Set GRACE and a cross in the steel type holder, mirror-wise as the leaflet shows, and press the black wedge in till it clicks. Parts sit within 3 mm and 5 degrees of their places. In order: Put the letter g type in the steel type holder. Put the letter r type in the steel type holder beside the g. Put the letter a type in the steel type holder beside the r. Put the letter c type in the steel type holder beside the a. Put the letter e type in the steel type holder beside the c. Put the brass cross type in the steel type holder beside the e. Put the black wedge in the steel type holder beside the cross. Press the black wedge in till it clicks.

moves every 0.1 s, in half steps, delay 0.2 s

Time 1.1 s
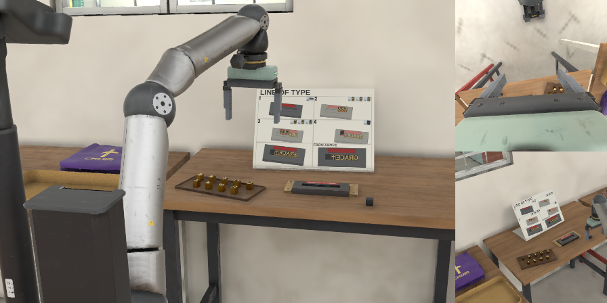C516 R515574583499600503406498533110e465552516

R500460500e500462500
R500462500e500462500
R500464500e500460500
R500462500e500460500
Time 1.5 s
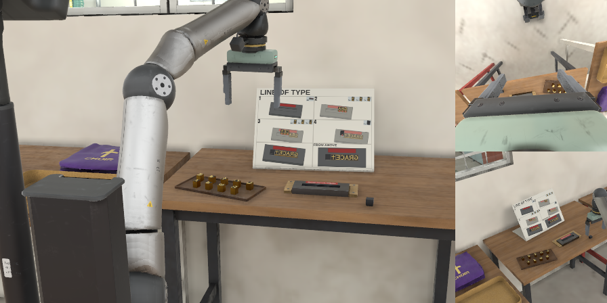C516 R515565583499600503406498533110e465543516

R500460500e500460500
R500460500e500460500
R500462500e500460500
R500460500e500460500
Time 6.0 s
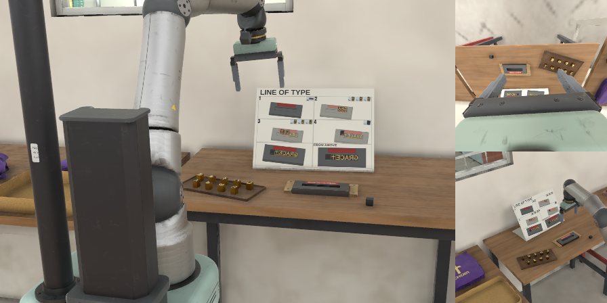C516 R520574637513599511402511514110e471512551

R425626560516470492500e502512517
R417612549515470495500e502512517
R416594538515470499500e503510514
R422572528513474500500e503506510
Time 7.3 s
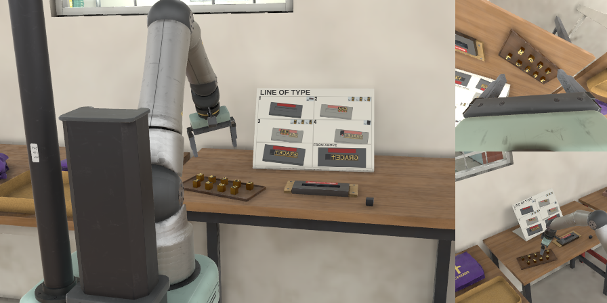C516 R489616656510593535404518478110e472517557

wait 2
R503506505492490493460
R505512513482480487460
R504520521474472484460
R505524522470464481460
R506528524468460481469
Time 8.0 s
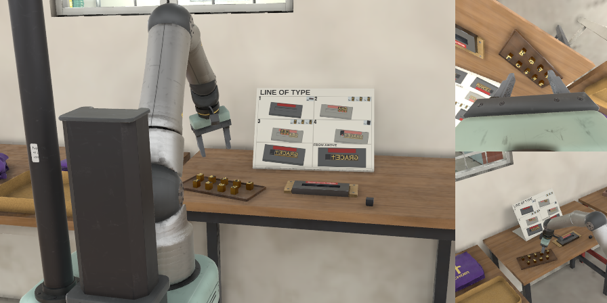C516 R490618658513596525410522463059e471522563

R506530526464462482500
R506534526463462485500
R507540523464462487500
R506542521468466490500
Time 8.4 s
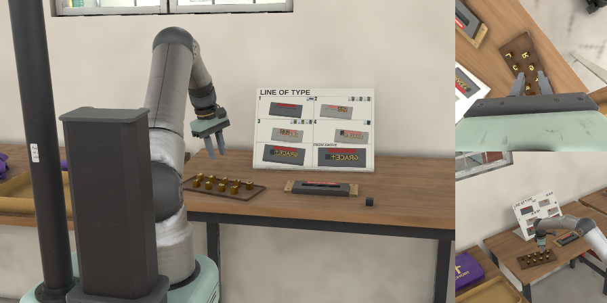C516 R491623663521598506426520436028e471532573

R506544520471470492500
R504546516475476495500
R504546512480482497500
R501540506488490499500
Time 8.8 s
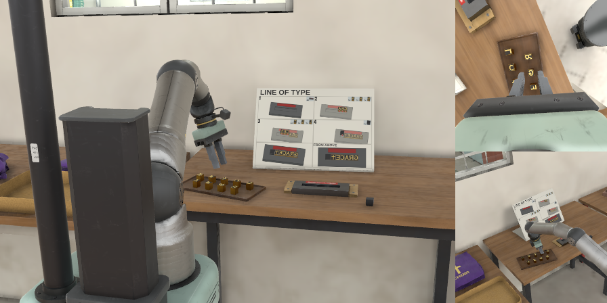C516 R492633668528595489446506416028e471552585

R501532502496496500500
R501518502
hold
hold
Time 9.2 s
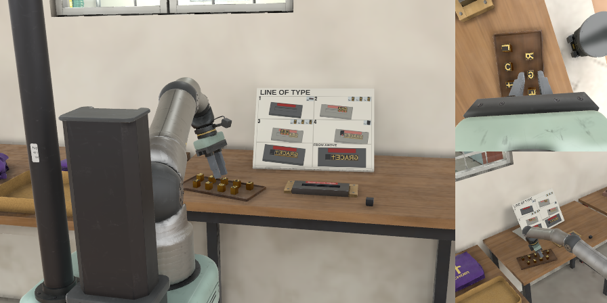C516 R492641669530594483451500413028e470566591

hold
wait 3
R500518500500498500500
R500536500
R500536500
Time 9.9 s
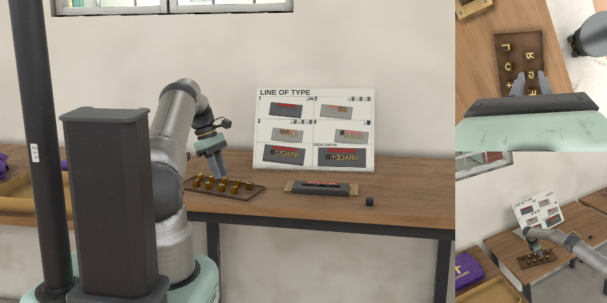C516 R492641669530594484452500413028e470567591

R500526500
R500514500
R501506502500500500472
hold
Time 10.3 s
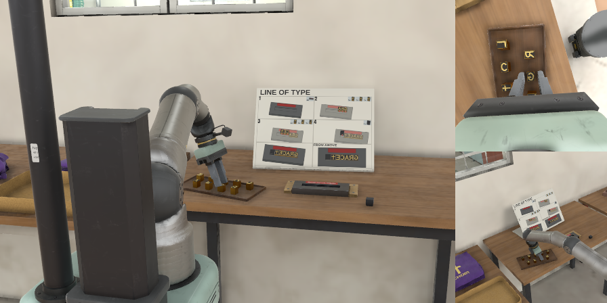C516 R492648669530594484452500412028e470569591

R500502500
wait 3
R500496500
R502470499500498500500
R511444499501494502500
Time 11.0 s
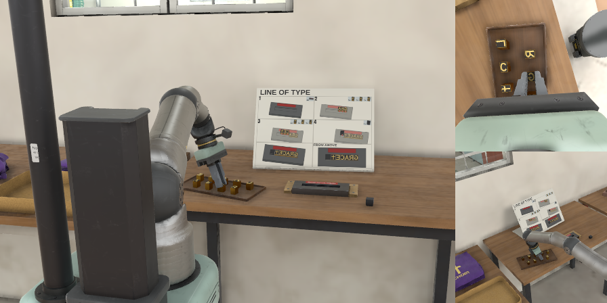C516 R493649669530594483452500412015e470570592

R542440499505474504500
R577454497508452507500e553410464
R597468493510442506500e568414457
R600480494511440503500e569434458
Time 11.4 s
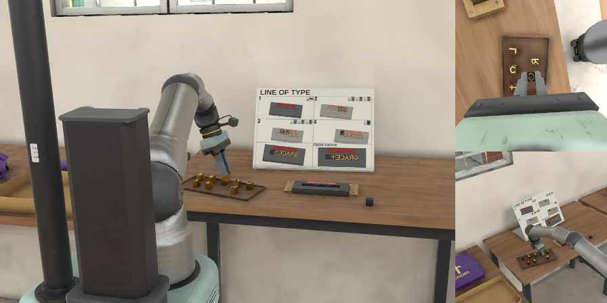C516 R502637669530595493471502404015e476556587

R599490497509440500500
R601494496506438499500
R603496495505438497500
R603496495505438497500
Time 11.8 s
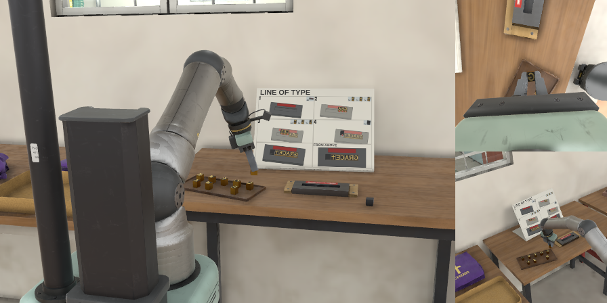C516 R524635668527595512517508402015e491545578

R603500495503438496500
R606502496499438494500
R606504496499438494500
R606504496499436494500
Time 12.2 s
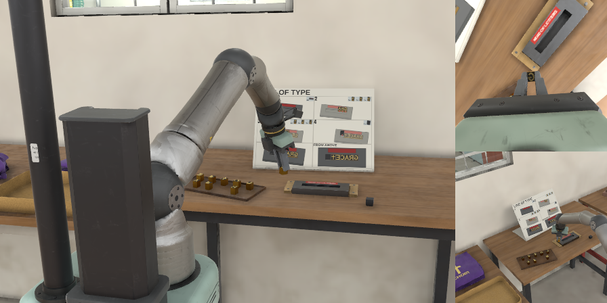C516 R547635666521594525561508421015e509547571

R606508496498438492500
R601514496498442492500
R583518496499450494500
R565520496497462495500
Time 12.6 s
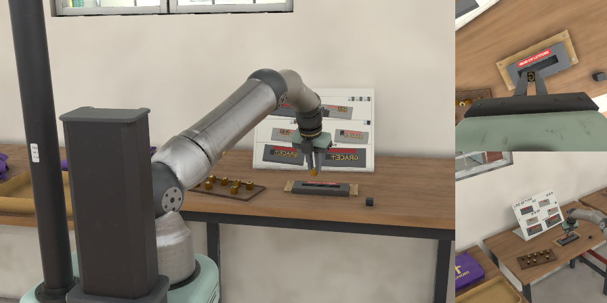C516 R570636665512594532590503457015e526561567

R541526497498476496500
R522530500501486497500
R509518500501494497500
hold
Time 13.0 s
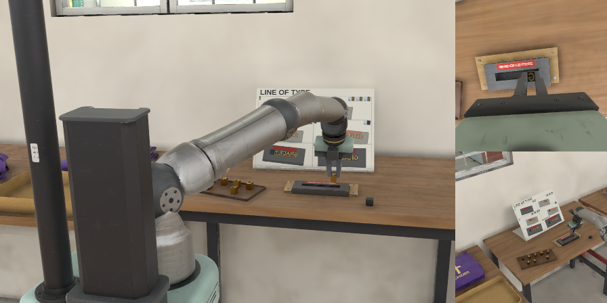C516 R580642665508594533597501476015e529575568

hold
hold
R500500500
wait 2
R506508499
R512516496500498500500
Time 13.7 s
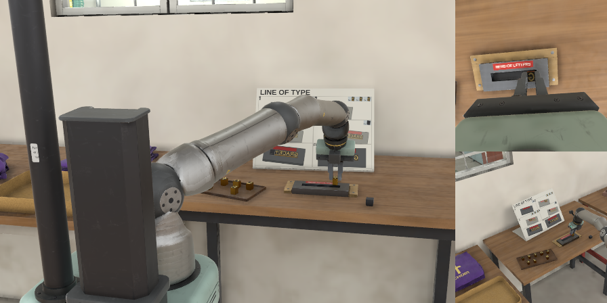C516 R581643665508594533597500477015e529576568

R509514500
R504508503
R501510502
R502510499
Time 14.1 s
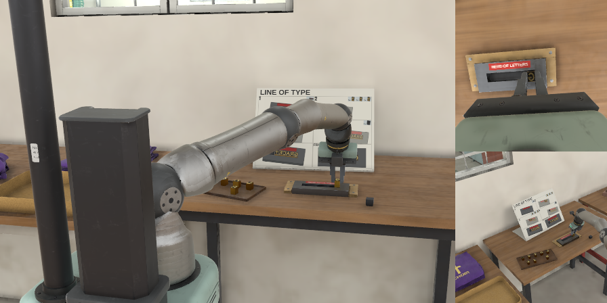C516 R582645665508594534598500478015e529580570

R503510496
R504510498
hold
hold
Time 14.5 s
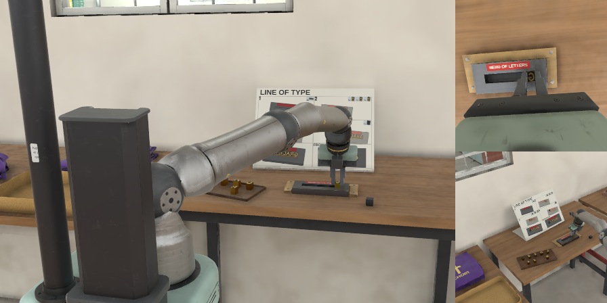C516 R582647665507594533598500478015e529581569

hold
R504500498500500500510
R504500498499500498505
hold
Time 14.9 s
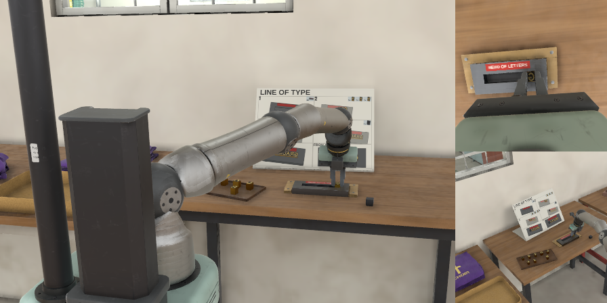C516 R583648664507594534598501478025e529581570

hold
R496486500
R491458500500502500500
R469444500500504500508
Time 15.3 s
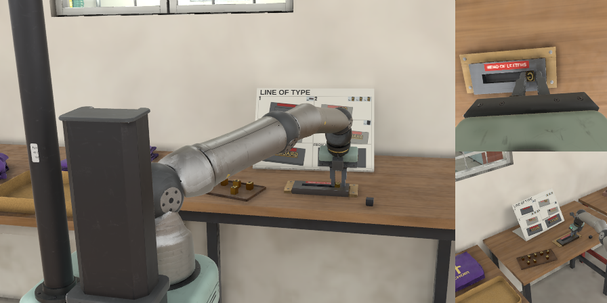C516 R582647664508594533598500478020e529580569

R436450501500508500500e498406474
R410464499500510500500
R398478498499510503500
R394490498498512501500
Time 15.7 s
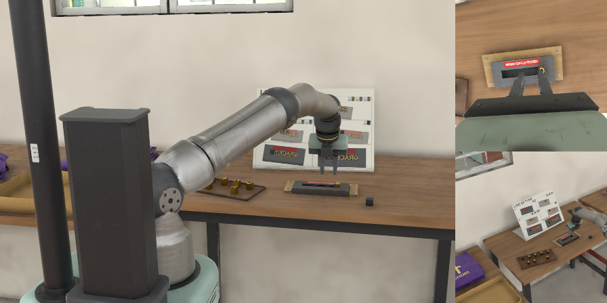C516 R570636664510594533596500473028e528561565

R392496499498512501500
R392496499500510500500
R394498500500512500500
R394500500500512500500
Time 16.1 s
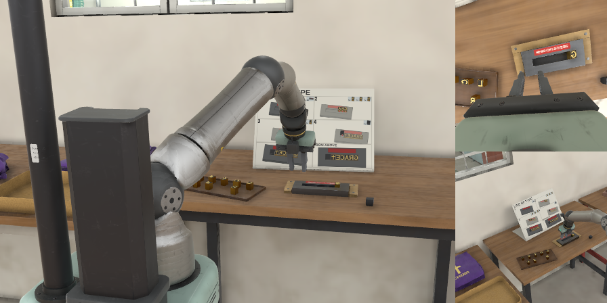C516 R549635664512594532594500465028e520549564

R394504500498512501500
R394506500498510501500e444472513
R394510500500510500500e444476513
R405512499500510500500
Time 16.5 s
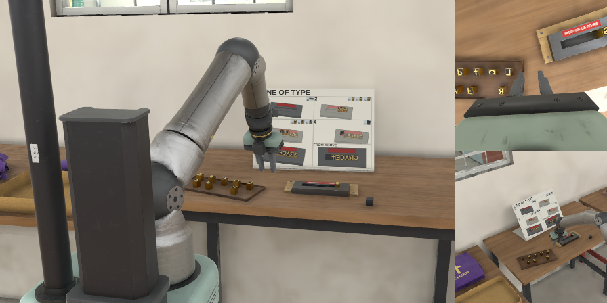C516 R525635664515594530590500457028e507539567

R421516500500508500500
R442520500500506500500
R464526500500504500500
R481524498
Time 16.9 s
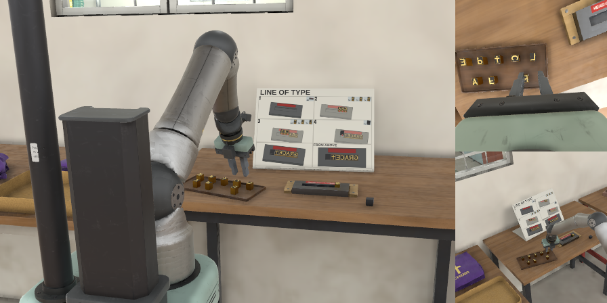C516 R505639664517594530587500450028e493535571

R495512498
hold
hold
hold
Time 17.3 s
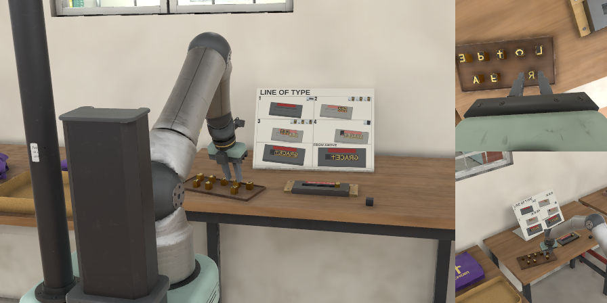C516 R502642664518594529586500450028e491536572

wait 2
R501514502
R501530502
R500534500
R500526500
R500514500
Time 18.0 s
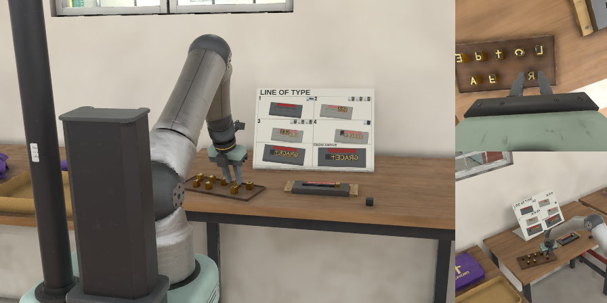C516 R503646664518594529586500450028e491538574

R500506500
hold
R500500500501500502472
hold
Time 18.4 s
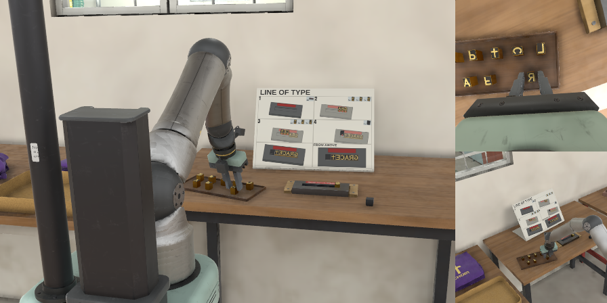C516 R503649664518594529586500450028e491539575

R500500500500500500500
hold
R500496500
R502472499
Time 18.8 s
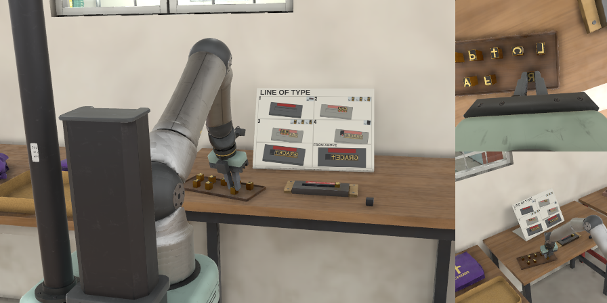C516 R502649664517594530586500450015e491539574

R507448501
R538442501500496500500
R572452501498490501500
R593468502498488501500
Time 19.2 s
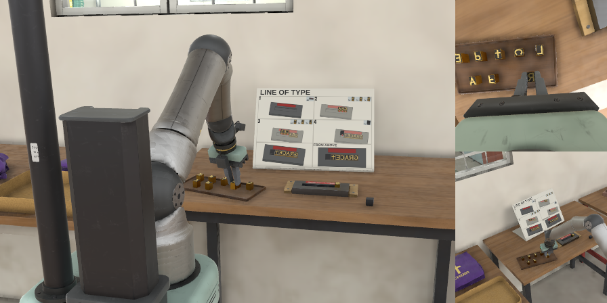C516 R503643664517594530586500450015e491536572

R598482504500488500500
R601490505500488500500e568528483
R603494504500488500500e569536485
R605498503500488500500
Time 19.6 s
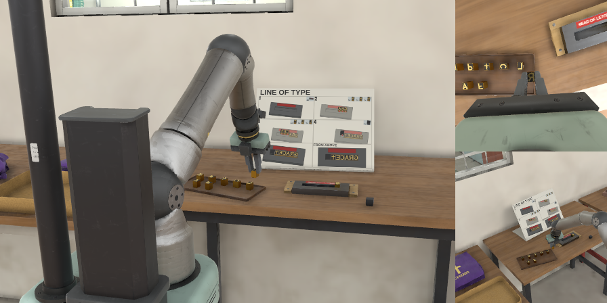C516 R524635665514594530591500458015e508539567

R602502502502488499500
R602504502502488499500
R601504505502488499500
R598508504500490500500
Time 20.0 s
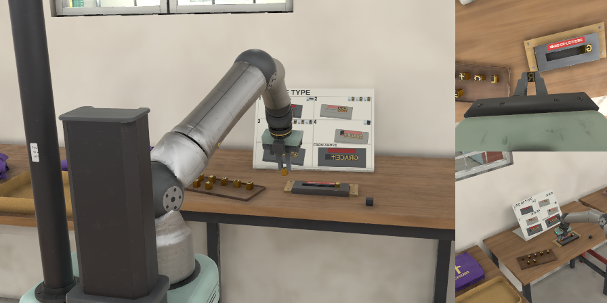C516 R545635665511594531594500466015e518546565

R593514502500490500500
R575520502502492499500
R557522502502494499500
R535526502
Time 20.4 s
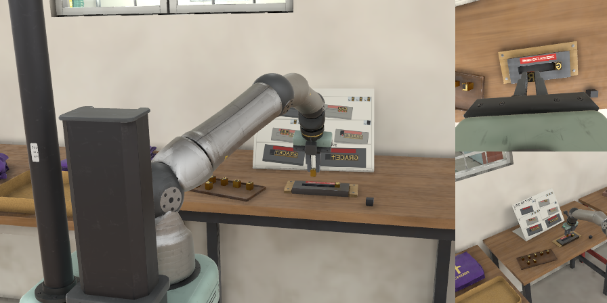C516 R569637666508594532597500475015e528564566

R519528502500498500500
R507518501
hold
hold
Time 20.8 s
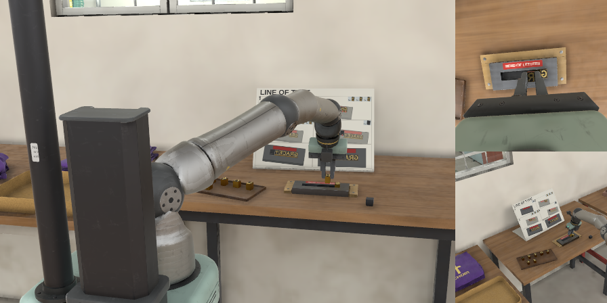C516 R575643666507594533597501477015e529573568

hold
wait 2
R497508499
R496516502502500499500
R499514503
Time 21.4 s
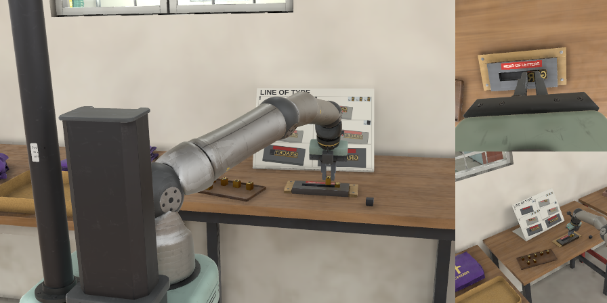C516 R575643666507594533597500477015e529573568

R502506504
R501506502
R499510498
R499512498
